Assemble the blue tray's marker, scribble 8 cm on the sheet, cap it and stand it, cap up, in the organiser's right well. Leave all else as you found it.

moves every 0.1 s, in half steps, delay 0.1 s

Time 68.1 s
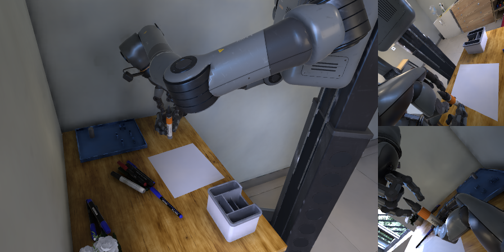C533 R489633441516510402401505485012t516531623i525559625m506560624r486543556e589598500 L490612440503600509401501515013t517474624i525433625m506456569r487459561e504553366

L499500499499478496500m500500505r500501505
L496502496496456493500m500500504e508502474
L494502494496430493500r500500503
L496500496497412492500
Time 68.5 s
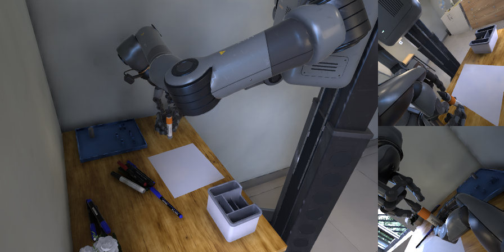C533 R489633441516510402401505485012t516531623i525559625m506560624r486543556e589597500 L489612440504600507400504491013t517474624i525433625m506456574r487460565e506554360

L496500496497404492500
L497500497497402492500e543508419
L499500496497402492500
L499498496498402493500
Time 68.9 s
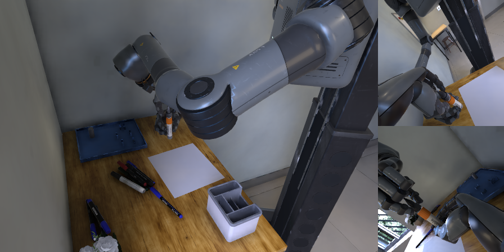C533 R489633441516510402401505485012t516531623i525559625m506560624r486543556e589598500 L489612439504600507432508427013t517474624i525433625m506456575r487460567e515556344

L500500497498402493500
L500500497497402492500
L501500496498402493500
Rt503517495i500492498 L503500497498402493500
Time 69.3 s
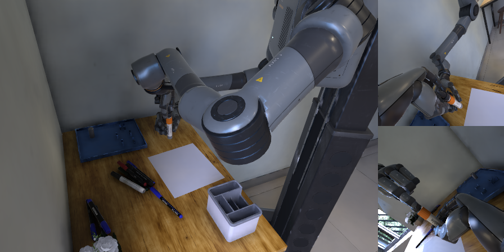C533 R489633441516510402401505485012t516531623i525559625m506560624r486543556e589598500 L488612438505600507509507401013t517474624i525433625m506456575r487460567e526558331

L504500499498402493500e569570495
L501500499497402494500
L503500497496400496500
Ri500490497 L503500497494400494500
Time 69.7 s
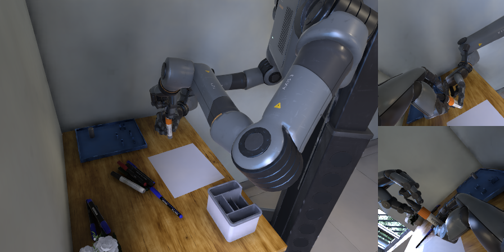C533 R489633441516510402401505485012t517531623i525560626m506560624r486543556e589598500 L489612438505600508567503426013t517474624i525433625m506456575r487460567e540574334

L501500499496400493500
L501502499496404493500t500497500i500503500
L503500500496420496500t500495500i499505500
L504500501494440497500i499506500
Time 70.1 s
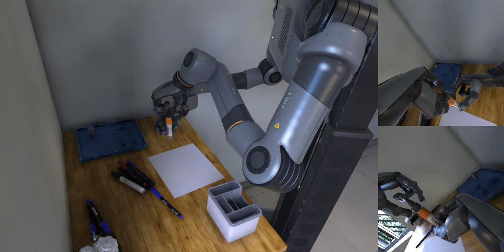C533 R489633441516510402401505485012t517531623i525560626m506560624r486543556e589598500 L489612438505599510599496489011t517473624i525434625m506456575r487460567e546588350

L503500500496468499500t500496500i499506500
L501500499497490500500t500496500i499506500
Lt501499499i500503499
L500500500500504500500t501495498i499506497m500500498r500499498
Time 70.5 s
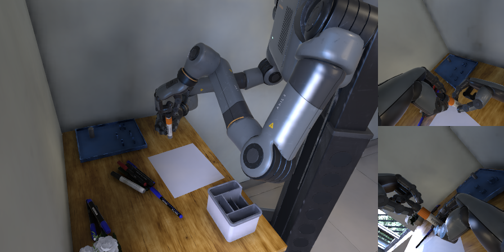C533 R489633441516510402401505485012t517531623i525560626m506560624r486543556e589598500 L490612437504600509599496509006t516470624i525439626m506456575r487460567e546590355

L499500501501522501500t501492498i499508497m500500497r500500497e493486473
L497500500501544504500
L497498500503570506500t501491498m500500497r500500497
L497498500503590506500i499508497m500500497r500500497
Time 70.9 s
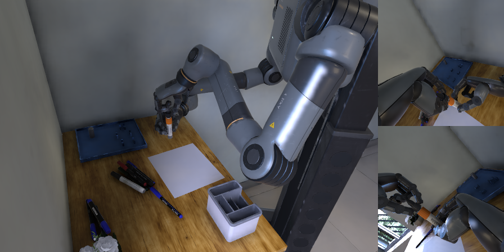C533 R489633441516510402401505485012t517531623i525560626m506560624r486543556e589598500 L489613438504600508599497486005t516469623i525440625m506456572r487460564e544585346

L499498501503598508500m500500497r500500497e473430418
L497498503506600508500m500500497r500500497
L499498504506598508500
L499498504506598508500m500500497r500499497
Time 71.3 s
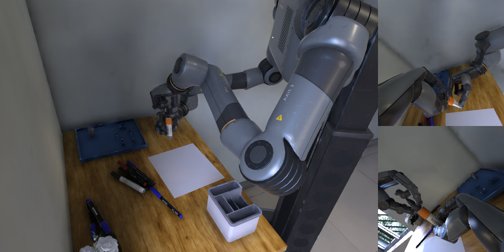C533 R489633441516510402401505485012t517531623i525560626m506559624r486543556e589597500 L489613438504600507564503423004t516469623i525440625m506456568r487460560e536569331

L497498503506598506500
L496498501504598507500m500500497r500499498e431432511
L497498503504598507500
L502496507506598506500
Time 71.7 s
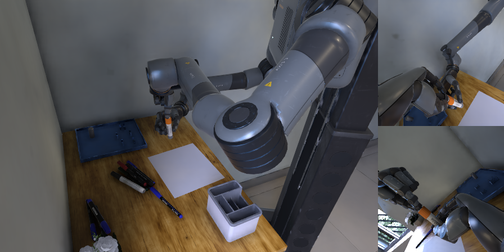C533 R489633441516510402401505485012t517531623i525560626m506559624r486543556e589598500 L488613438503600507496507400004t516469623i525440625m506456565r487459558e522554333

L503496506506600506500m500499499r500499499
L503498506504600507500
L503498506503600508500
L504498504502600507500
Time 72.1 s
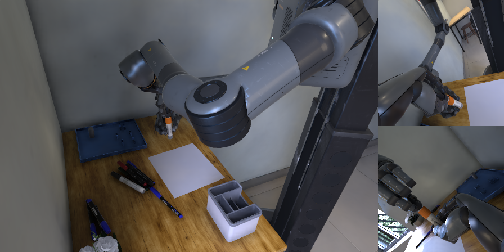C533 R489633441516510402401505485012t518531623i525560626m506559624r486543556e589598500 L489613439504600509429509430005t516469623i525440625m506455564r487458557e511554348

L506498503502600507500
L506498503502596507500t501493498i499506498
L503498503502580507500t501498499i500502499
L503498503501560504500t500501500i500499500
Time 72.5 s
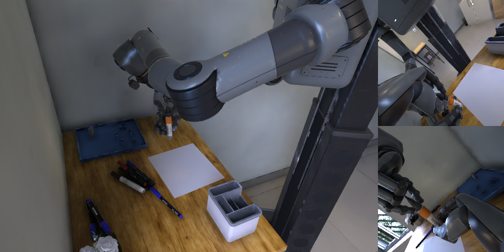C533 R489633441516509402401505485012t517531623i525559625m506560624r486543556e589598500 L489613439504600508400504494005t516469623i525440625m506455564r486458557e504552363

L503498500500534503500t500501500i500499500
Lt499502500i500498500
Li500498500
Lt500504500i501495500m500500502r500501502
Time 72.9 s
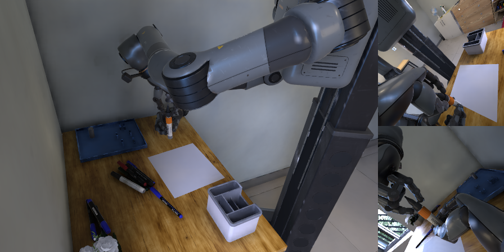C533 R489633441516510402401505485012t517531623i525559626m506559624r486543556e589598500 L490612439504600508401503515009t516472623i525438625m506455564r486458557e504552366

Lm500501505r500501505
Lm500500506r500502506
Lm500500506r500501506
Li500499500m500500506r500501505
